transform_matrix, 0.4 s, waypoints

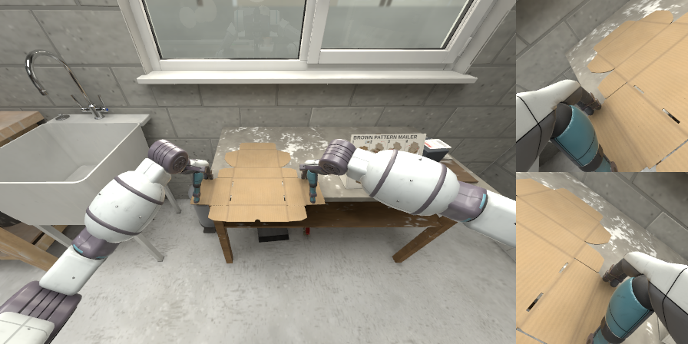R 741 -215 798, -9 0 -100, 100 0 -9, 119, tips 21 -14 152, 30 130 153, 6 130 155. L 741 232 798, -9 1 -100, -99 14 9, 119, tips 21 14 152, 30 -130 153, 6 -129 154. Base. Head 0 43. Camera 228 0 1360, 73 0 -68, 0 -100 0
right matrix: -0.001 0.996 -0.095 0.741 1.000 0.001 -0.004 -0.215 -0.003 -0.095 -0.996 0.798; gripper: 0.119; thumb: 0.021 -0.014 0.152; index: 0.030 0.130 0.153; middle: 0.006 0.130 0.155
left matrix: -0.136 -0.986 -0.093 0.741 -0.991 0.136 0.013 0.232 0.000 0.094 -0.996 0.798; gripper: 0.119; thumb: 0.021 0.014 0.152; index: 0.030 -0.130 0.153; middle: 0.006 -0.129 0.154
base: 0.000 0.000 0.000
head: 0.001 0.751

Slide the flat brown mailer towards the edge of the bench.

right matrix: -0.003 0.994 -0.110 0.742 1.000 0.003 -0.002 -0.213 -0.002 -0.110 -0.994 0.802; thumb: 0.021 -0.013 0.152; index: 0.030 0.130 0.154; middle: 0.006 0.129 0.155
left matrix: -0.135 -0.985 -0.109 0.743 -0.991 0.135 0.013 0.232 0.002 0.110 -0.994 0.802; thumb: 0.021 0.013 0.152; index: 0.030 -0.130 0.154; middle: 0.006 -0.129 0.155
